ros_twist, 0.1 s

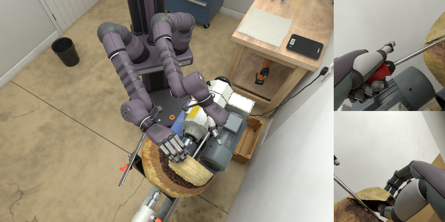R 877 -68 1269, 72 34 -61, 47 41 78, 25, tips 15 20 139, 20 61 141, 4 59 141, -12 53 136, -27 56 120. L 790 109 1172, 28 2 -96, -78 -58 -24, 0, tips 71 -110 88, 21 -23 66, 5 -26 55, -11 -25 51, -26 -27 64. Camera 1102 -148 2053, -47 9 -88, 24 97 -3

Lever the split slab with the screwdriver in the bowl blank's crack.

right_twist: {linear: {x: -0.031, y: -0.033, z: -0.007}, angular: {x: 0.20, y: -0.19, z: 0.00}}
right_gripper: {position: 0.010}
right_thumb: {thumb_x: 0.003, thumb_y: 0.041, thumb_z: -0.020}
right_index: {index_x: -0.010, index_y: -0.021, index_z: -0.010}
right_middle: {middle_x: 0.003, middle_y: -0.009, middle_z: -0.009}
right_ring: {ring_x: 0.000, ring_y: 0.000, ring_z: 0.000}
right_little: {little_x: 0.000, little_y: 0.000, little_z: 0.000}
left_twist: {linear: {x: 0.017, y: 0.002, z: -0.011}, angular: {x: 0.14, y: -0.16, z: -0.08}}
left_gripper: {position: 0.000}
left_thumb: {thumb_x: 0.000, thumb_y: 0.000, thumb_z: 0.000}
left_index: {index_x: 0.000, index_y: 0.000, index_z: 0.000}
left_middle: {middle_x: 0.000, middle_y: 0.000, middle_z: 0.000}
left_ring: {ring_x: 0.000, ring_y: 0.000, ring_z: 0.000}
left_little: {little_x: 0.000, little_y: 0.000, little_z: 0.000}
